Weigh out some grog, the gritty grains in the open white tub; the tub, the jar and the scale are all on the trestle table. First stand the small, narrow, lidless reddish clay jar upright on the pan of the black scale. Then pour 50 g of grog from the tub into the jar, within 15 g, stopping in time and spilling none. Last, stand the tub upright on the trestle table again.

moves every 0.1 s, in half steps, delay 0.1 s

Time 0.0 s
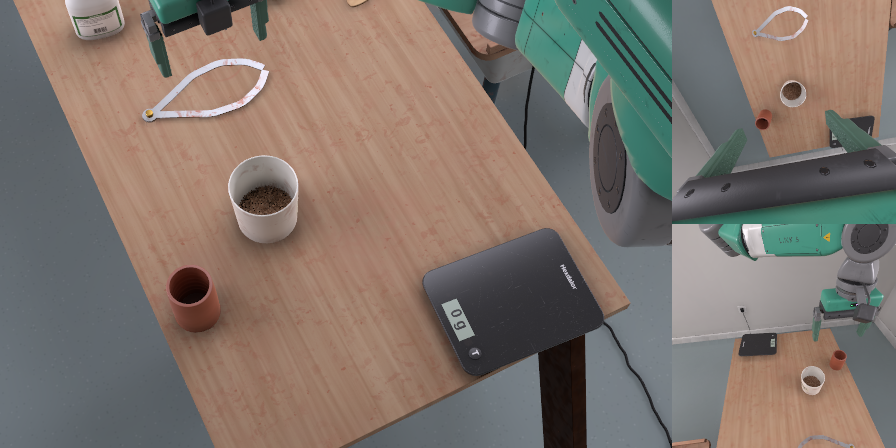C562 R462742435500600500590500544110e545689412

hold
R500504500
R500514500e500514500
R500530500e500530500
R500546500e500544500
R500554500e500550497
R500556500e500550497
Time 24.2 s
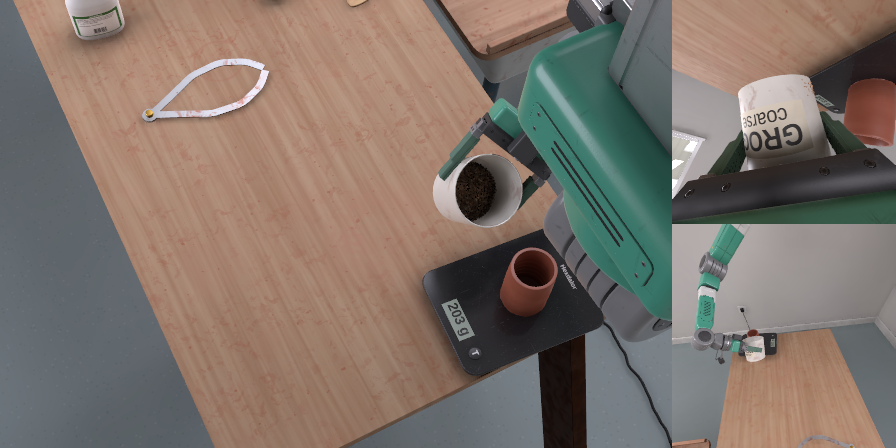C562 R546806420439560448579546461091e609734377

R510508490
hold
hold
hold
hold
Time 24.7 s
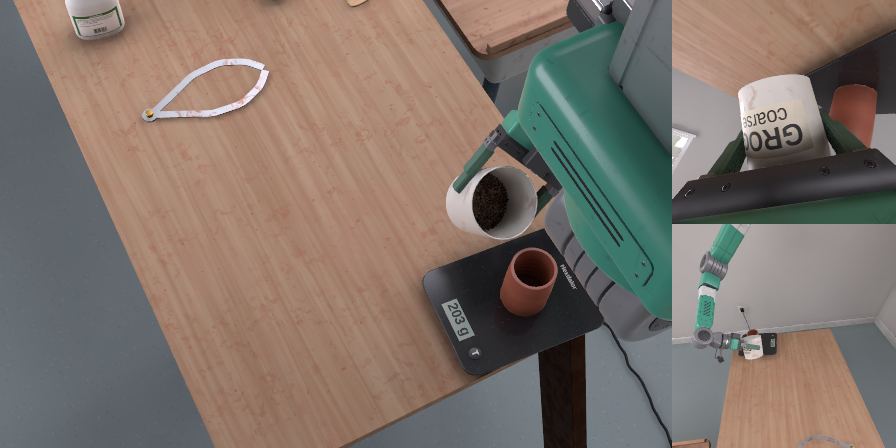C562 R549808417440560447580548465091e610734375

R500496500506500503500
R501494499513500507500
R504492496522500512500
R504490493528500517500
R507488490533500520500
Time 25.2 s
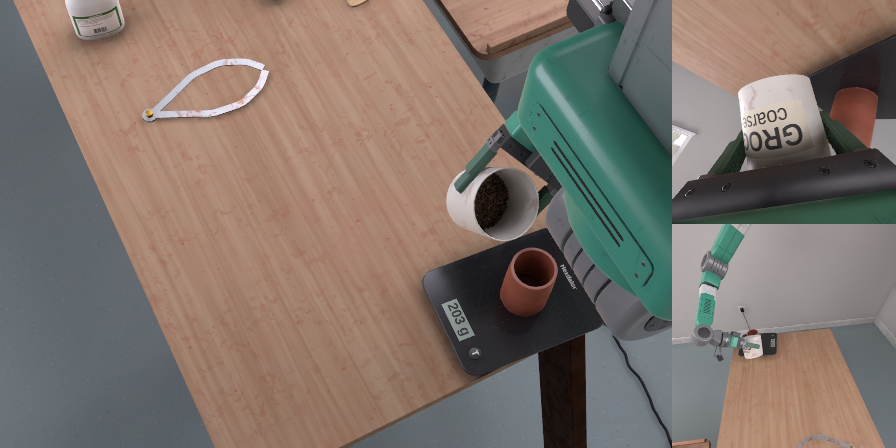C562 R549807417438562452578554469091e612735371

R505488488535500521500
R508486488535500521500e516510433
R507486487535500521500e513508433
R509486487535500521500
R508484486535500521500
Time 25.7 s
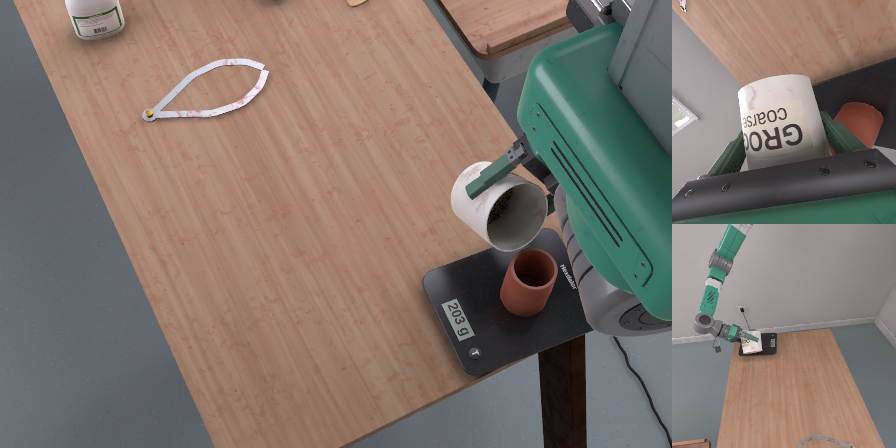C562 R551804414426561472565575490091e617738351

R509482484535500521500
R511482483535500521500
R511486483533500520500
R511488483533500520500
R509488484535500521500
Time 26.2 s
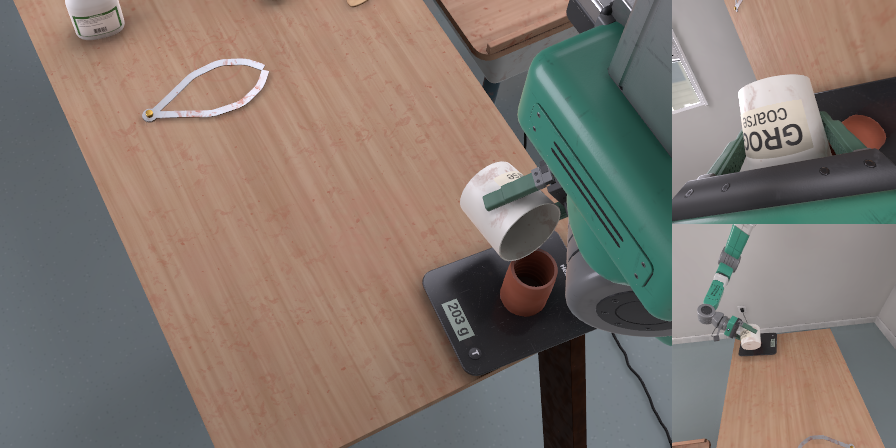C562 R554800410415552489550585514091e615741334

R509490484535500521500
R508490486535500521500
R508492486530500520500
R507492490526500516500
R507494493519500512500
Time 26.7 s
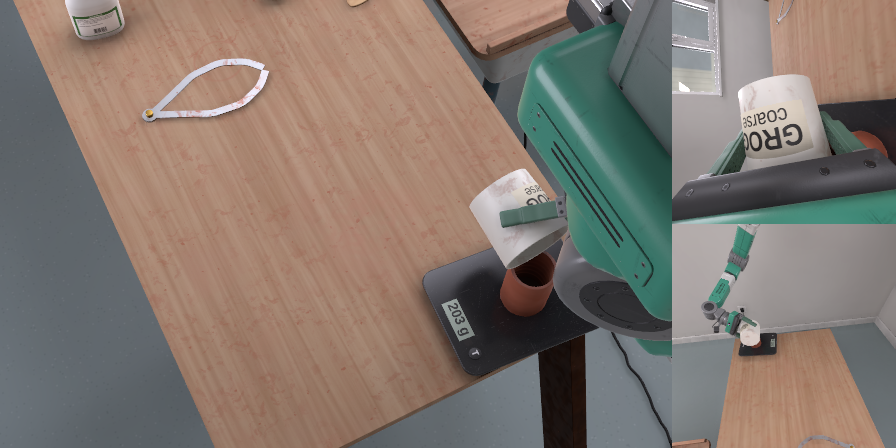C562 R556798406408538501536586537091e610744325

hold
R500500497503498503500
R500500500
R500500500503500500500
hold
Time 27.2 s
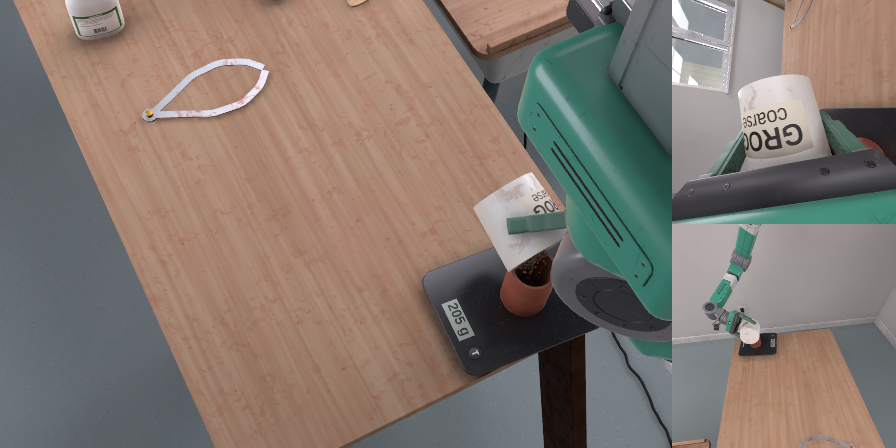C562 R556797405406533503531584544091e608745323

R501500499
R501498499501500501500
hold
hold
hold
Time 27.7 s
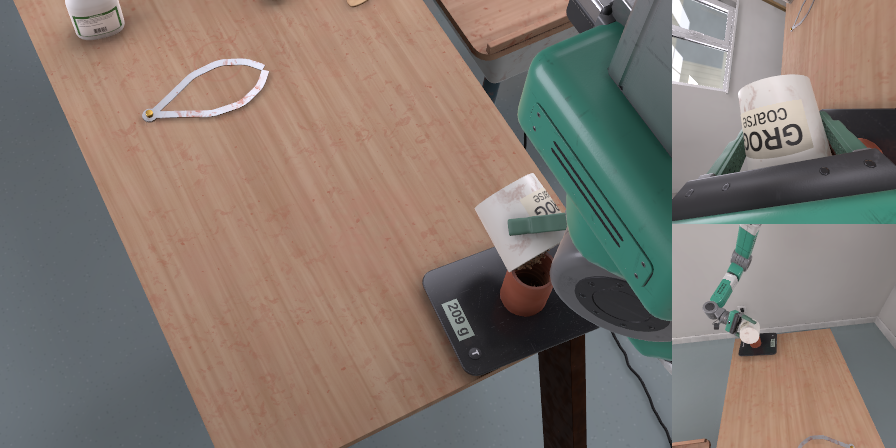C562 R557797405406533504531583546091e608745323

R500500500501500501500
hold
hold
hold
R503498500501500501500
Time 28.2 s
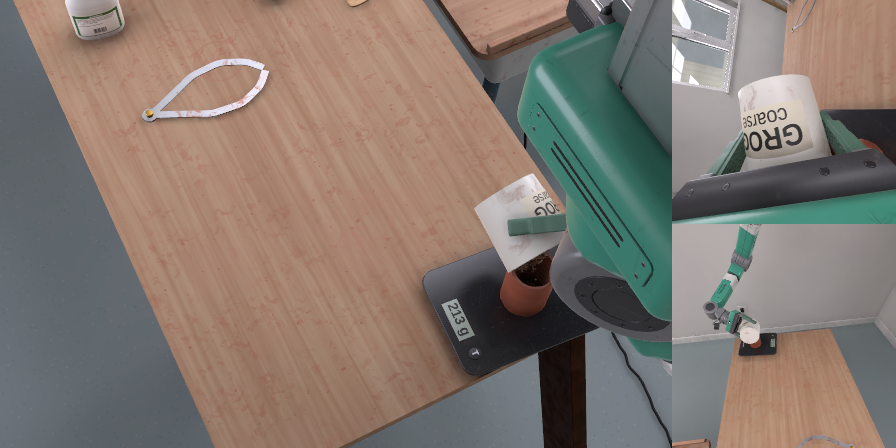C562 R557797405405532505530583546091e608745322

hold
hold
hold
hold
hold
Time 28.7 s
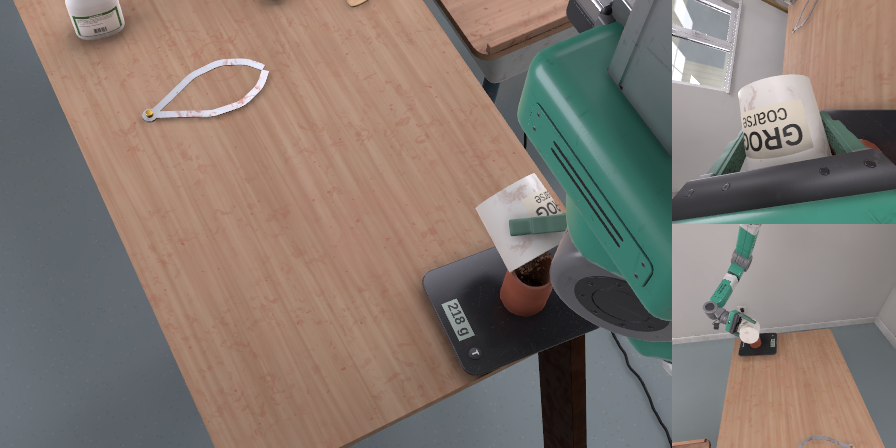C562 R557797405405531505530583547091e608745322

hold
hold
hold
R500498497503500503500
R500498497506500503500
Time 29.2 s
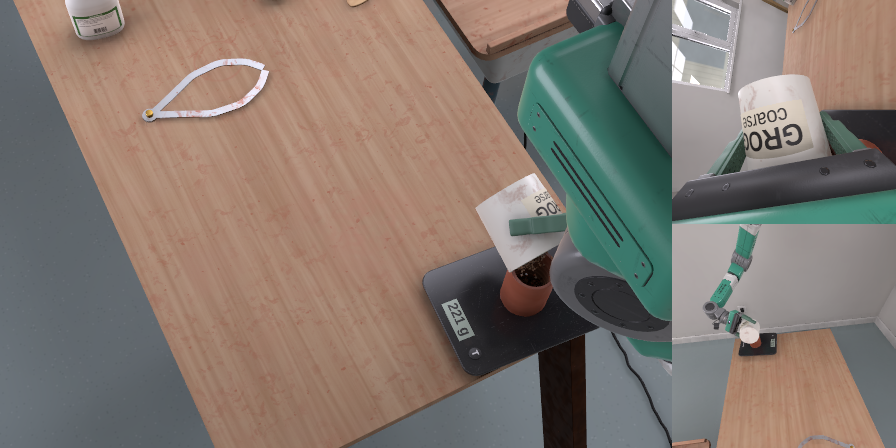C562 R557797405405531505530583547091e607745322

hold
hold
hold
hold
hold
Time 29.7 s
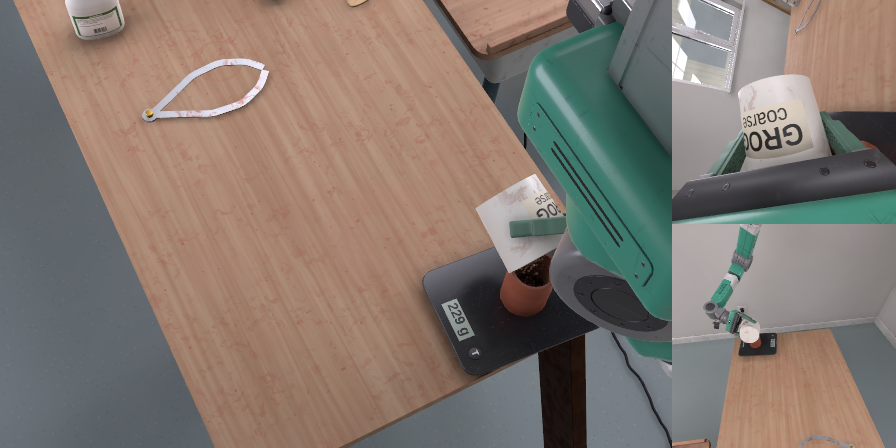C562 R557797405405530505529582549091e607745322

hold
hold
R501500499501500501500
hold
R501498499501500501500
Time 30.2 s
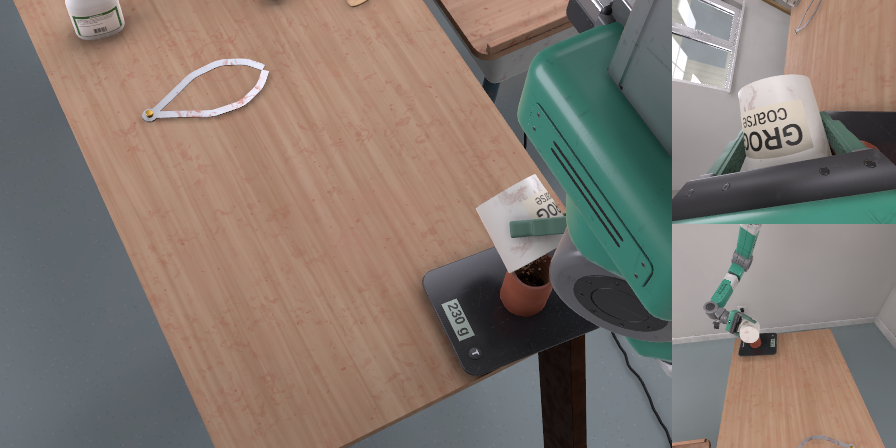C562 R557797404405530506529582549091e607745322

hold
hold
hold
hold
hold
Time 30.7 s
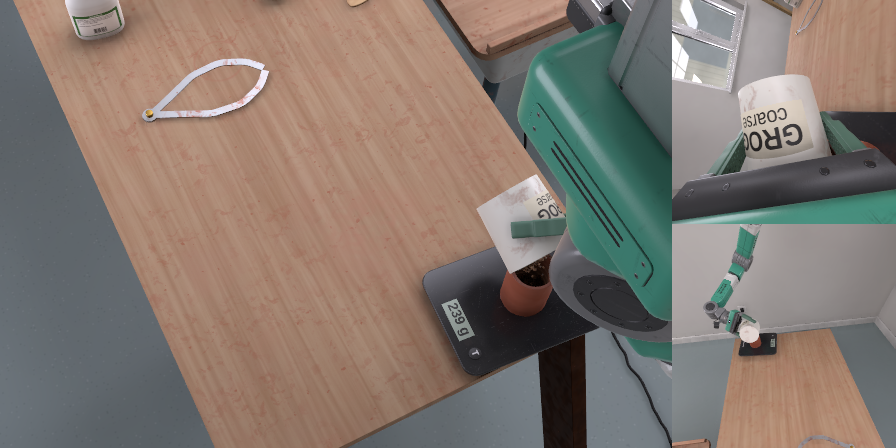C562 R557796404405530506528582550091e607745321

hold
hold
hold
hold
hold
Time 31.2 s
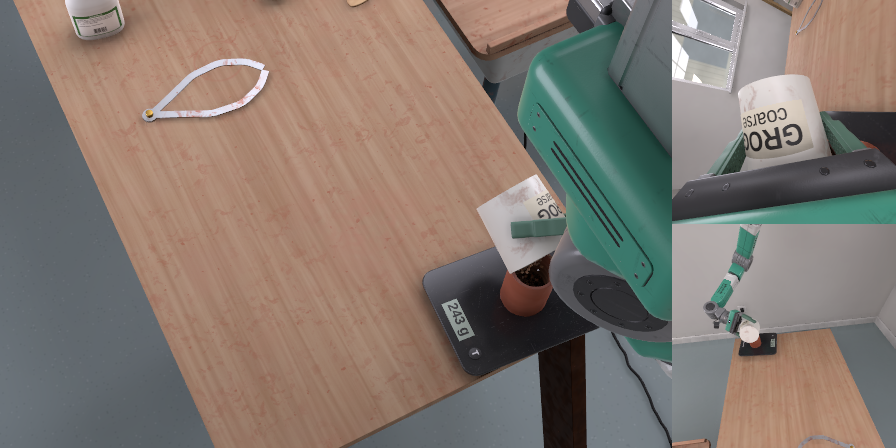C562 R557797404405530506528582549091e607745321

hold
hold
hold
R499502501499500499500
R496504507486500492500
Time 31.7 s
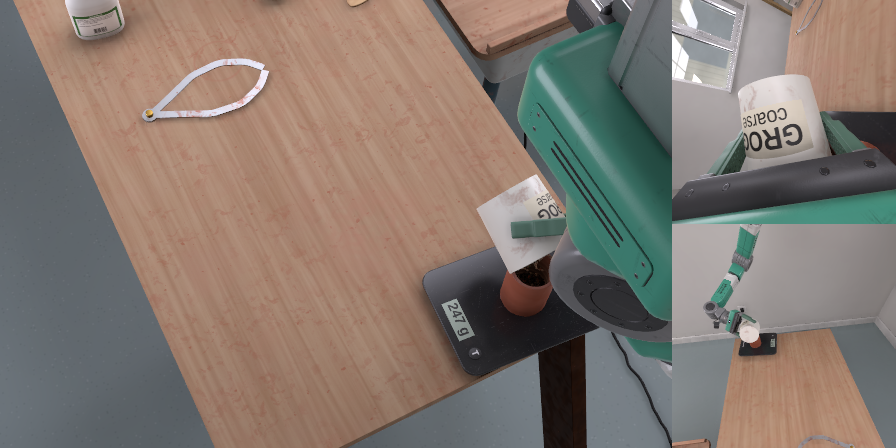C562 R557797404405530506528582549091e607745322

R492506514474500484500
R489504520465500479500
R488504522464500477500
R488502522465500479500
R487500523465500479500
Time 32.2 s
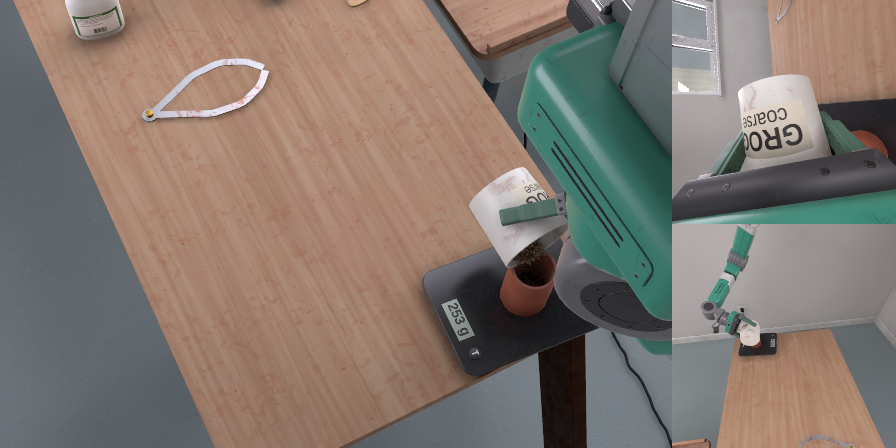C562 R555798408410544497541586529091e613742330

R484498526464502480500
R476498532464504480500
R451496541467510483500
R421496547470516483500
R404500539468520484500
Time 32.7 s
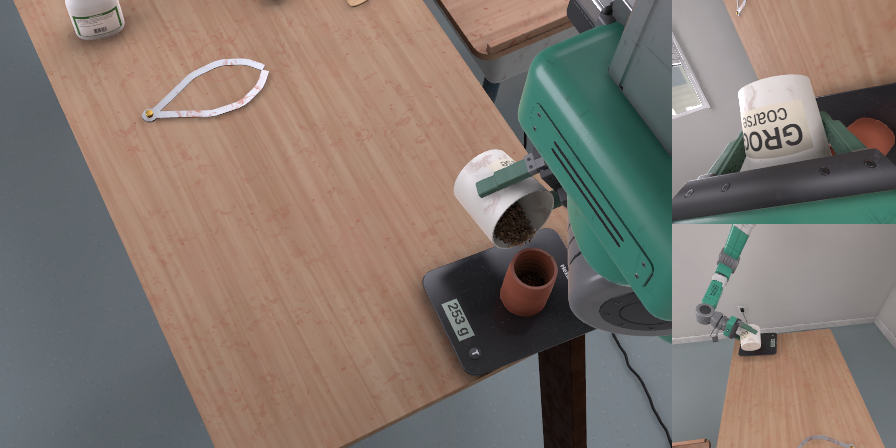C562 R549798415418555485555583504091e615740343

R405504529468522484500e478508556
R410506520467522486500
R416506517467522488500
R421506514466522490500
R423508510466524490500
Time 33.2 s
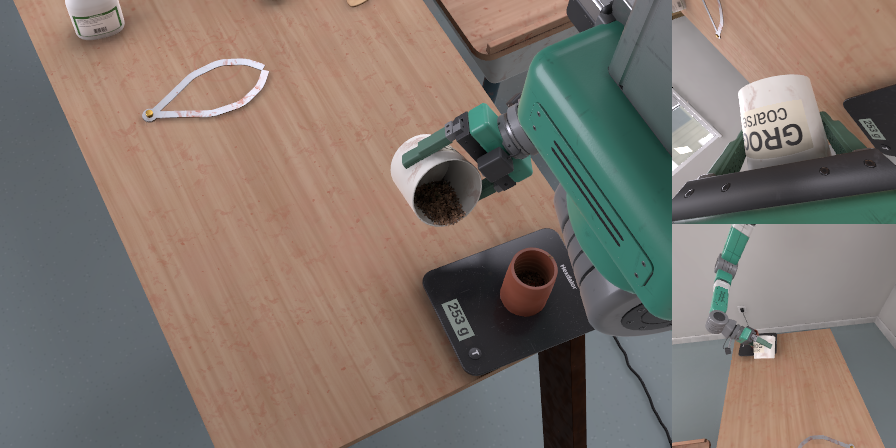C562 R527798422423561483564572471091e609743357

R423506510466522490500
R423506510466522493500
R424506511464522494500
R425506510463522496500
R425504510465522497500
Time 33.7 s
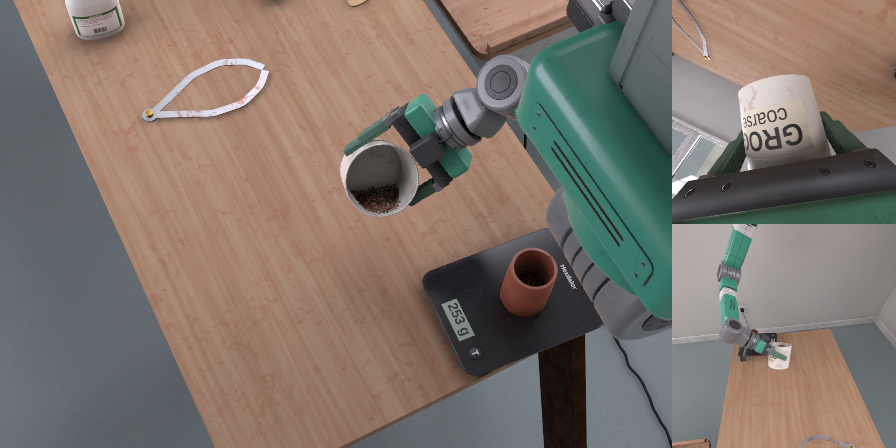C562 R507800425424561478560553440091e599746367

R423504510465522500500e453508536
R421508511465522500500
R421514511465522500500
R418522511465522503500
R420532510465522503500
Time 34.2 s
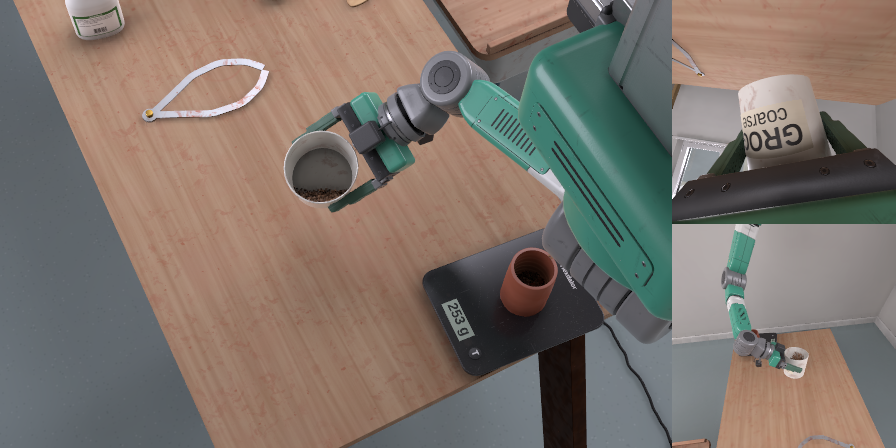C562 R486803427420554474546527415091e582749377

R425550513466522504500
R431566512468522505500
R451576509473520505500
R472574507480514504500
R490560505490508502500
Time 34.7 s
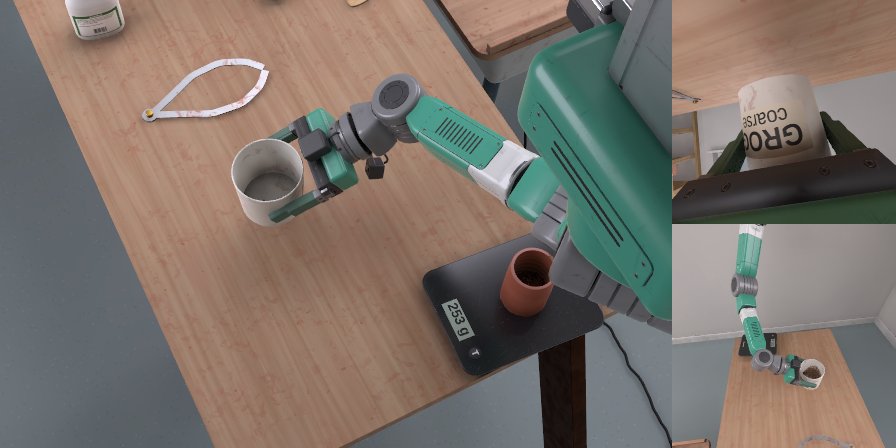C562 R470815429414544474531504405091e567749383

R497544503
R500528500
R501518501
hold
hold
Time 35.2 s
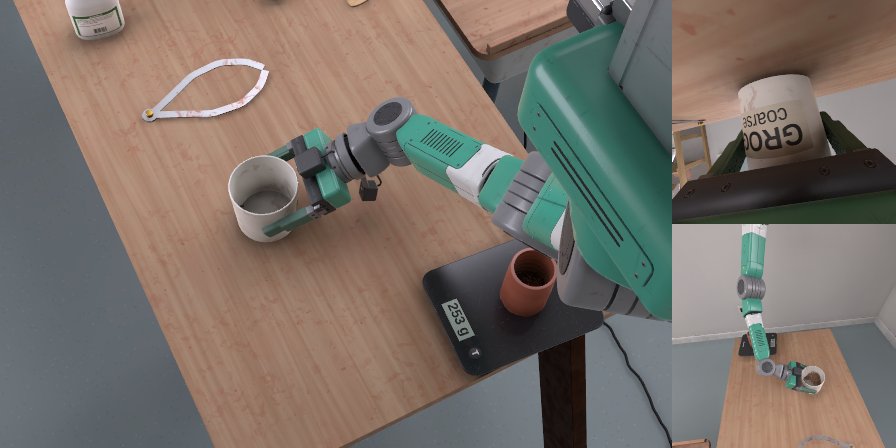C562 R469825429413542475528500404091e557748386

hold
hold
R500500500
hold
hold
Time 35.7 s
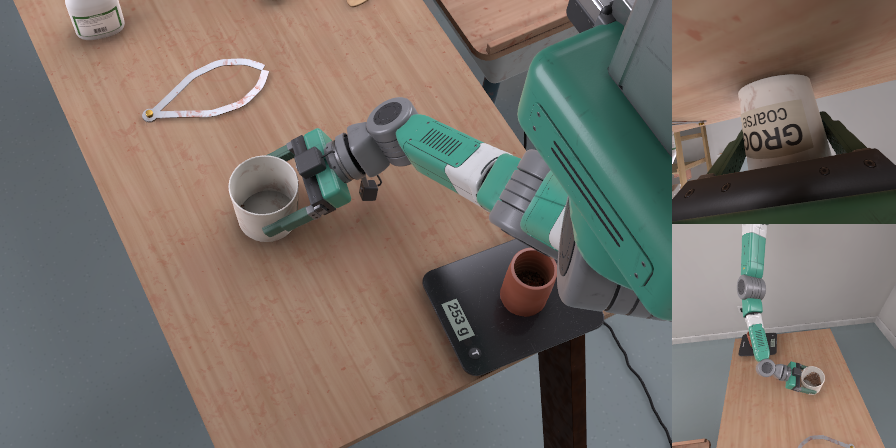C562 R469826429413542475528500404091e557748386

hold
hold
hold
hold
hold
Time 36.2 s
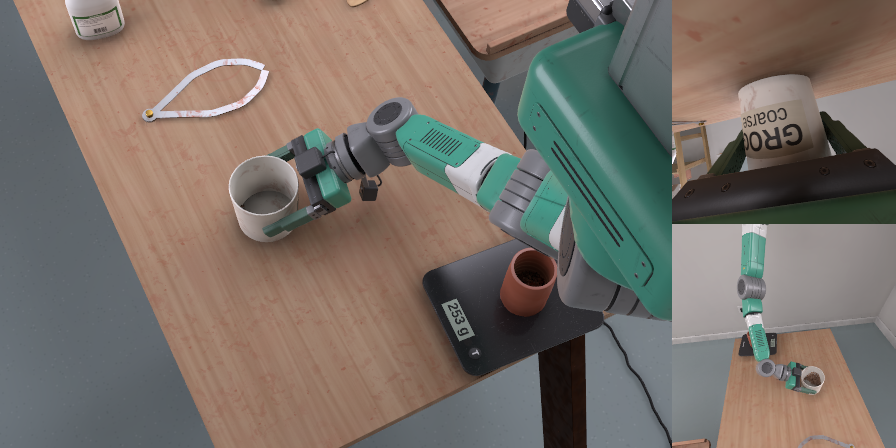C562 R469826429413542475528500404091e557748386

R500500500499500501519
hold
hold
hold
R503500500
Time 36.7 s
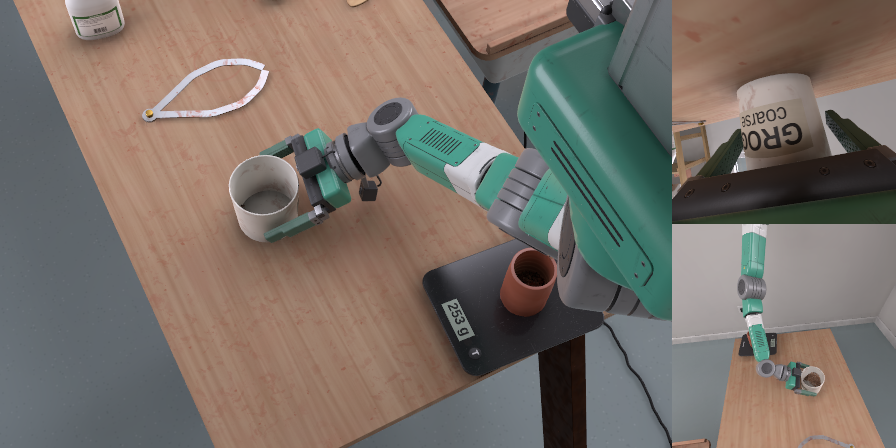C562 R469826429413542475528500404110e556748387

R514492505
R530480509
R551464515e563506488
R569450517e577504482
R577434520
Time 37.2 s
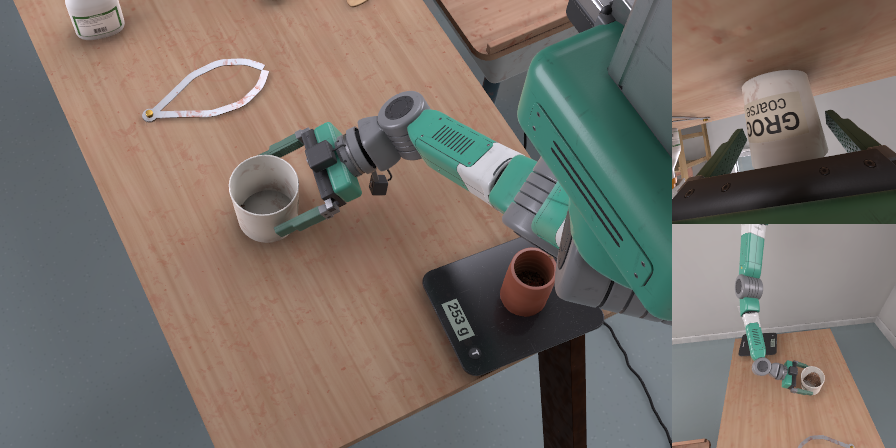C562 R474822431413542475528500404110e563748385

R574424520
R561422516
R551424515500498500500
R537438510
R523456508e528492499
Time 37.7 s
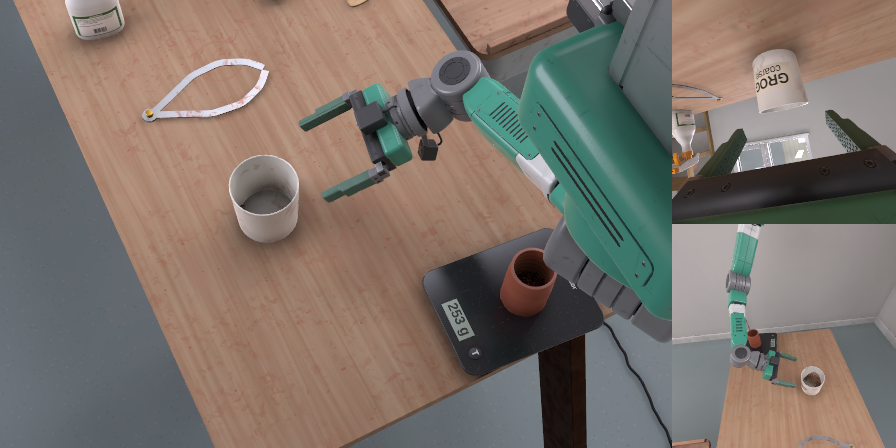C562 R491804436413542475528500404110e580749379

R510478504
hold
hold
R499500499
hold
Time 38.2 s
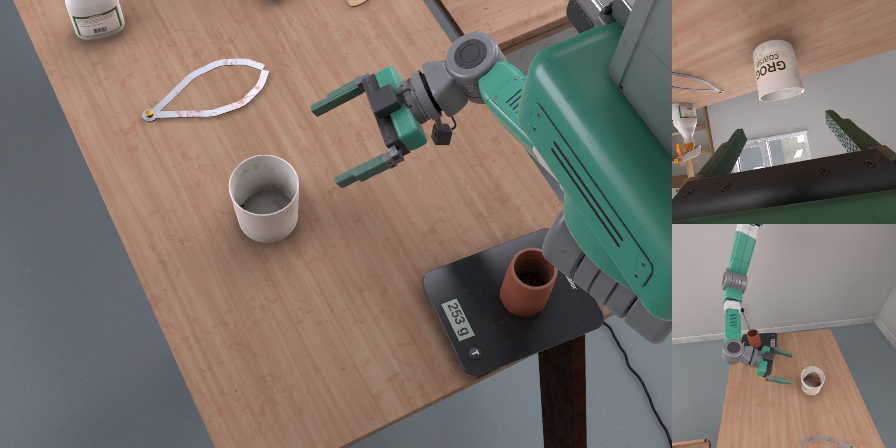C562 R494799437413542474528500404110e583748379

hold
hold
hold
hold
hold
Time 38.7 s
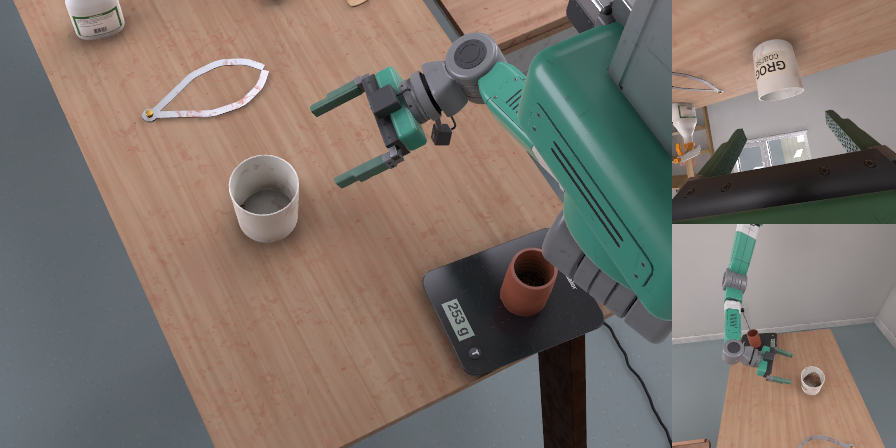C562 R494799437413542474528500404110e583748379

hold
hold
hold
hold
hold
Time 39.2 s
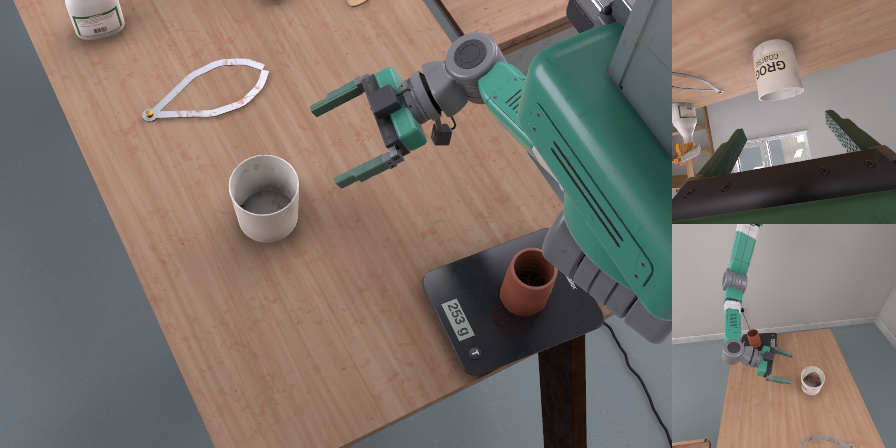C562 R494799437413542474528500404110e583748379

done
